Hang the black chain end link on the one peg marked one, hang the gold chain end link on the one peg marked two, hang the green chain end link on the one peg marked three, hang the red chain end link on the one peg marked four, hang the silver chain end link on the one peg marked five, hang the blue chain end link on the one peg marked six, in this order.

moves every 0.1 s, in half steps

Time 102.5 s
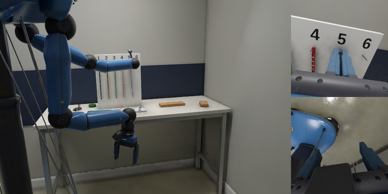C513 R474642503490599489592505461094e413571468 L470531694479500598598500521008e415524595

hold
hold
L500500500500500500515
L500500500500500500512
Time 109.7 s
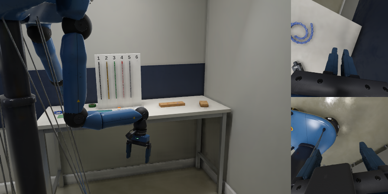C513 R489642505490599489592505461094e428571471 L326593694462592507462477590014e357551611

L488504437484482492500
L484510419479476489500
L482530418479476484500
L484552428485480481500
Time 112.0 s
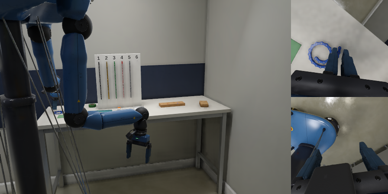C513 R489642505490599489592505461094e428571471 L319620670489599492439500579014e349559598

L494526494
L498518499
L500514500
L500510500
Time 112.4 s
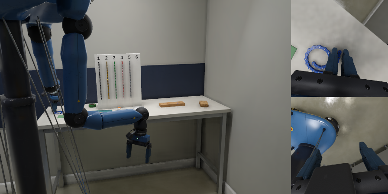C513 R490642505490599489592505461094e428571470 L319624669489599492439500579014e349559598

L500506500
hold
hold
L500500500498500499486
hold
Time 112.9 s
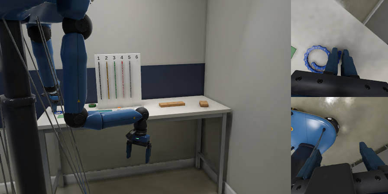C513 R490642505490599489592505461094e428571470 L319625669489599491439500579014e349559599

hold
hold
hold
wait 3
L498498499
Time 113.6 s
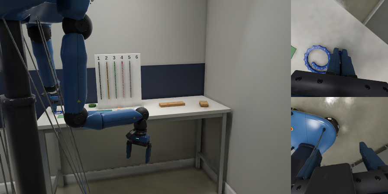C513 R490642505490599489592505461094e428571471 L319625669489599491439501579008e349559599

L498494499
L500484500499500502500
L501470503497504505500
L500446509492514514500
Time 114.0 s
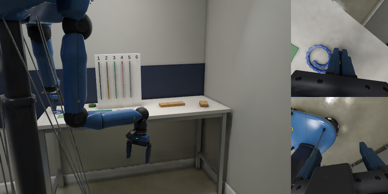C513 R489642505490599489592505461094e428571471 L318622669487599490440500580008e349559599

L500422518486524522500
L495402522488526532500
L490390527495524540500
L489386526504518543500
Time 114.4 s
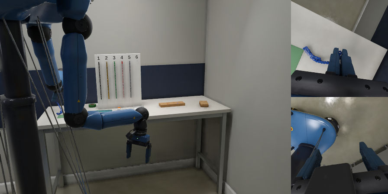C513 R490642505490599489592505461094e428571470 L318604673467594487454496589008e353557603

L486384526512512545500
L487382525521510545500
L492380523526510545500
L502380517527512544500
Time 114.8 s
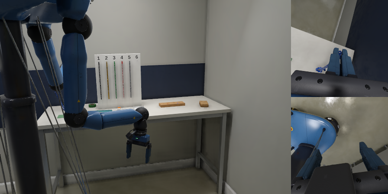C513 R490642505490599489592505461094e428571470 L315575680434575505471469590008e359558602

L511378513526514545500
L528384506525516547500
L545388501520518547500
L565402494513520548500
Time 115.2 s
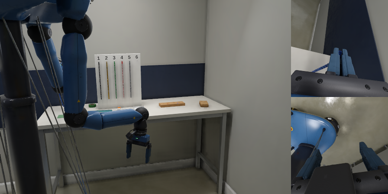C513 R490642505490599489592505461094e428571470 L321549681415546525496447585008e366561597

L580416490506522548500
L594436489499522549500
L603454485493520546500
L609470483487518545500
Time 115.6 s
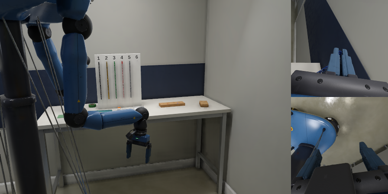C513 R490642505490599489592505461094e428571470 L341534678409515540528452583008e373564588

L611482482485516544500
L612492480484516543500
L613498479484514543500
L613502479485512542500
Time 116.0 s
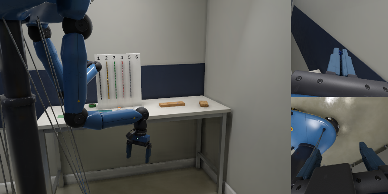C513 R490642505490599489592505461094e428571471 L366532674414491550550475583008e379566581

L614504477486510540500
L614504477488510539500
L614504477489510537500
L616502478492510536500
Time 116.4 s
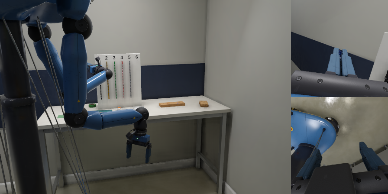C513 R490642505490599489592505461094e428571470 L392532668423472558560499580008e384566577

L617500481494510533500
L618500488496510529500
L617496492496512525500
L618492499496514520500
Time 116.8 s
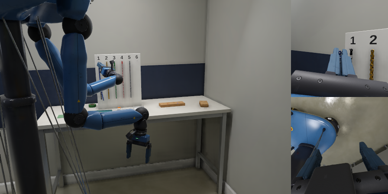C513 R490642505490599489592505461094e428571470 L418532665436458564564516575008e393563578

L618488508497516514500
L616486521494518508500
L616486530490522502500
L614488538487526495500
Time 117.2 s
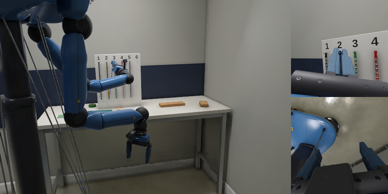C513 R490642505490599489592505461094e428571470 L443529668448457573572523565008e407555582

L611490543484528492500
L611496547480532483500
L610502549476534476500
L600508546475534471500
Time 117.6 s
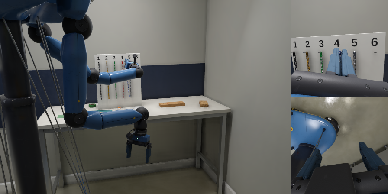C513 R490642505490599489592505461094e428571470 L468528678462473588587521544008e421542587

L588510540474530468500
L569508532477524470500
L552506525481520472500
L535504519487514477500
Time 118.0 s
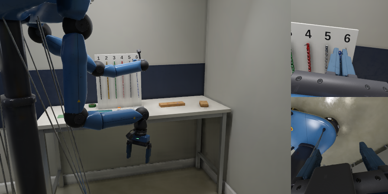C513 R490642505490599489592505461094e428571470 L484529685475495597597506525008e428533590

L520502513491508486500
L508500506495504493500
hold
L500500500
